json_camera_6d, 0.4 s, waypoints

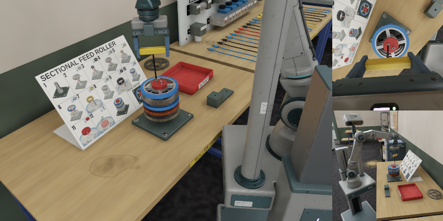R -45 -196 931, 8 80 59, 100 -3 -9, 89. Base. Camera 682, -7 -80 -59
{"arm": {"position": [-0.045, -0.196, 0.931], "rotation": [0.053, -0.594, 0.803, 0.996, -0.030, -0.087], "gripper": 0.089}, "base": [0.000, 0.000, 0.000]}

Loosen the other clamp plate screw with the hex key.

{"arm": {"position": [-0.043, -0.197, 0.932], "rotation": [0.811, -0.390, 0.436, 0.581, 0.445, -0.682], "gripper": 0.079}, "base": [0.000, 0.000, 0.000]}
